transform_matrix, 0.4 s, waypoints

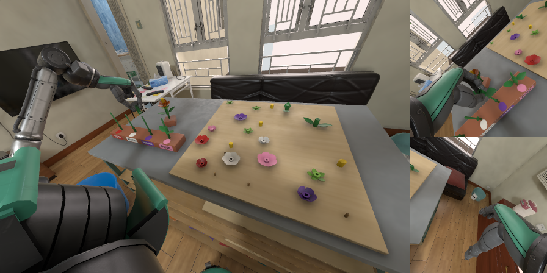R 482 -323 1134, 0 0 -100, 100 0 0, 96, tips 15 -12 123, 21 106 124, 4 106 125, -13 107 122, -28 104 102. L 296 604 1024, 10 -2 -100, -99 -10 -9, 6, tips 15 -37 125, 24 -58 126, 6 -58 126, -10 -41 61, -21 -40 55. Base. Head 45 30. Camera 165 64 1217, 49 61 -62, 69 -71 -16
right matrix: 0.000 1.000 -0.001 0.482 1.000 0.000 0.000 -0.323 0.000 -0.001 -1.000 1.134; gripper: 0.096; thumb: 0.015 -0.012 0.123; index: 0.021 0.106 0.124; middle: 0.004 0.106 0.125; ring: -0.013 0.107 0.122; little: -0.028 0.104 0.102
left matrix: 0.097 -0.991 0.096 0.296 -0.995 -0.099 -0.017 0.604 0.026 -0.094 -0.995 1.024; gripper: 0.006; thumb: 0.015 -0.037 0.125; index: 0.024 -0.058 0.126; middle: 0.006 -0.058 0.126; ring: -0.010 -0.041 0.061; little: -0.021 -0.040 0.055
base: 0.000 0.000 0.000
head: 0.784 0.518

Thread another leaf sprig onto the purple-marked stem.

right matrix: -0.001 1.000 -0.001 0.482 1.000 0.001 0.000 -0.323 0.000 -0.001 -1.000 1.134
left matrix: 0.096 -0.991 0.096 0.297 -0.995 -0.098 -0.016 0.603 0.025 -0.094 -0.995 1.016; gripper: 0.000; thumb: 0.015 -0.043 0.123; index: 0.023 -0.056 0.125; middle: 0.006 -0.055 0.124
